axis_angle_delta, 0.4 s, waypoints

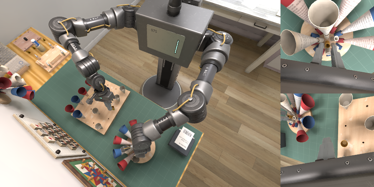R 577 -130 183, 31 33 -89, 23 -94 -26, 0. L 674 127 99, 5 -9 -99, -88 -47 0, 21. Base. Camera 665 190 925, -32 -25 -91, -49 87 -7

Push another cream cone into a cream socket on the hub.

right position: 4.9 -10.4 -0.5; rotation: -0.72 0.59 0.37 28.0
left position: -0.1 -0.1 0.0; rotation: -0.01 0.01 -1.00 26.6
base: 0.0 0.0 0.0
